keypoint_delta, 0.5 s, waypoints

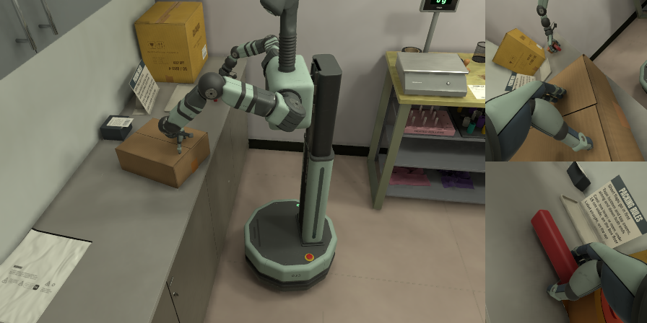R -199 1083 1921, -1 100 0, -97 -1 -26, 47, tips 12 9 104, 18 68 105, 3 69 105, -10 67 102. L -307 961 1272, 0 100 4, -4 4 -100, 81, tips 12 11 102, 18 -89 104, 4 -90 105, -11 -90 102. Base. Camera 1895, -3 64 76, 100 4 0

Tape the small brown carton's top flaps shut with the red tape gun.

R501492501485500493519501502t500509500i500490500m500490500r500492500 L499507501502500510501499494t501495501i500499499m501502501r500500500 B500500500
